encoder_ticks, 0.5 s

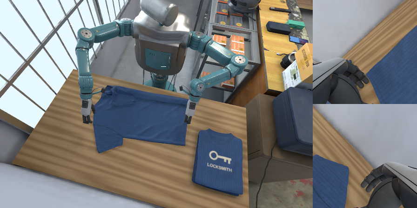R joints 119 36 -122 70 90 -41 35, 706 -272 142, 4 1 -100, 100 7 4, 47, tips 15 16 124, 21 78 125, 4 78 125. L joints 110 62 -103 117 57 -66 68, 546 284 118, 0 0 -100, -100 -9 0, 47, tips 15 -16 124, 21 -78 126, 4 -78 125. Torso joints 228. Base. Camera 1021 165 1045, -48 -8 -87, -24 97 4
3403,2454,664,2840,3069,1578,2446,47,15,16,124,21,78,125,4,78,125,3303,2759,872,3374,2699,1296,2819,47,15,-16,124,21,-78,126,4,-78,125,228,0,0,2048

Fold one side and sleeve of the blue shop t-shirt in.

3407,2458,663,2848,3066,1576,2451,47,15,15,125,21,78,125,4,79,126,3304,2763,873,3381,2696,1294,2822,48,15,-15,124,21,-78,125,4,-79,125,228,108,17,2047
